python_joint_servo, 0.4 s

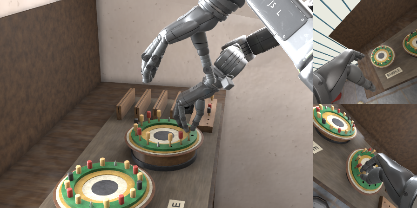R joints 56 22 -78 115 21 -92 75, 416 1 132, 3 0 -100, 99 12 3, 4, tips 15 36 125, 24 53 126, 6 58 126, -10 41 61, -21 40 55. L joints 71 70 -38 121 75 -95 40, 414 319 394, 0 0 -100, -100 5 0, 96, tips 15 12 123, 21 -106 124, 4 -106 125, -13 -107 122, -28 -104 102. Torso joints 333. Base. Camera 347 998 620, 15 -91 -39, -99 -16 0
right.servo_j([0.978, 0.381, -1.368, 2.000, 0.373, -1.598, 1.314])
right.gripper.move(0.004)
right.move_thumb(0.015, 0.036, 0.125)
right.move_index(0.024, 0.053, 0.126)
right.move_middle(0.006, 0.058, 0.126)
right.move_ring(-0.010, 0.041, 0.061)
right.move_little(-0.021, 0.040, 0.055)
left.servo_j([1.238, 1.216, -0.655, 2.117, 1.316, -1.661, 0.701])
left.gripper.move(0.096)
left.move_thumb(0.015, 0.012, 0.123)
left.move_index(0.021, -0.106, 0.124)
left.move_middle(0.004, -0.106, 0.125)
left.move_ring(-0.013, -0.107, 0.122)
left.move_little(-0.028, -0.104, 0.102)
torso.move(0.333)
base.move(0.000, 0.000, 0.000)

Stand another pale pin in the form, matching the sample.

right.servo_j([0.964, 0.382, -1.376, 1.989, 0.357, -1.581, 1.316])
right.gripper.move(0.000)
right.move_thumb(0.016, 0.043, 0.123)
right.move_index(0.023, 0.050, 0.125)
right.move_middle(0.006, 0.054, 0.125)
